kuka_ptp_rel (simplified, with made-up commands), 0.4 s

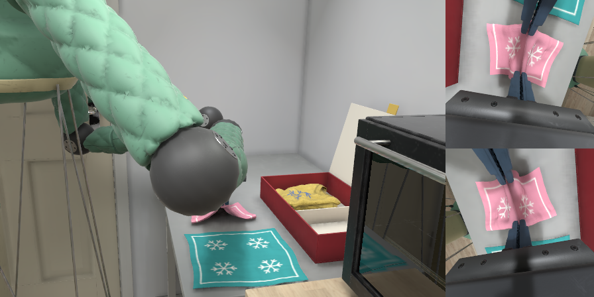R joints 34 42 -74 116 44 -69 -15, 530 -73 68, 8 26 -96, 99 -10 6, 3. L joints 4 17 -33 113 29 -94 -55, 535 21 69, 3 -29 -96, -99 9 -5, 3. Torso joints 937. Base. Camera 199 -1071 506, 30 92 -26, 95 -31 1

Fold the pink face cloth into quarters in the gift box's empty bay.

R: PTP_REL {A1 0.34, A2 0.30, A3 0.23, A4 1.47, A5 -0.74, A6 -0.96, A7 0.76}
R: GRIP(3.7)
L: PTP_REL {A1 0.02, A2 0.30, A3 0.13, A4 1.47, A5 -0.01, A6 -0.12, A7 0.32}
L: GRIP(3.3)
